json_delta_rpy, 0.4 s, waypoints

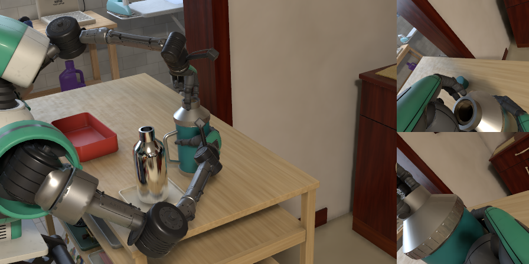R 601 116 114, -16 97 -21, 99 16 1, 96, tips 16 -10 123, 22 106 124, 5 101 127, -11 101 123, -28 99 105. L 601 117 231, -1 0 -100, -64 -77 0, 61, tips 15 -9 124, 24 -85 125, 6 -84 125, -10 -40 65, -22 -40 57. Base. Camera -106 -1211 834, 43 79 -42, 86 -50 -6

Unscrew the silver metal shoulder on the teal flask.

{"right": {"position": {"x": 0.1, "y": -0.1, "z": -2.9}, "rotation": {"roll": -0.2, "pitch": 0.2, "yaw": 0.0}, "grip": 0.87, "thumb": {"thumb_x": -2.7, "thumb_y": 29.0, "thumb_z": 2.0}, "index": {"index_x": -1.3, "index_y": -25.6, "index_z": 4.8}, "middle": {"middle_x": -0.4, "middle_y": -13.0, "middle_z": 0.5}, "ring": {"ring_x": 0.4, "ring_y": -7.1, "ring_z": 1.0}, "little": {"little_x": -0.2, "little_y": 0.7, "little_z": -0.4}}, "left": {"position": {"x": -1.0, "y": 1.0, "z": -0.1}, "rotation": {"roll": -0.5, "pitch": 0.1, "yaw": -51.9}, "grip": 0.64, "thumb": {"thumb_x": 0.1, "thumb_y": -0.1, "thumb_z": 0.0}, "index": {"index_x": 0.0, "index_y": -0.6, "index_z": 0.0}, "middle": {"middle_x": 0.0, "middle_y": -0.2, "middle_z": 0.0}, "ring": {"ring_x": 0.0, "ring_y": 0.0, "ring_z": 1.2}, "little": {"little_x": 0.7, "little_y": -0.1, "little_z": 1.6}}, "base": {"forward": 0.0, "left": -0.1, "turn_left": 0.0}}
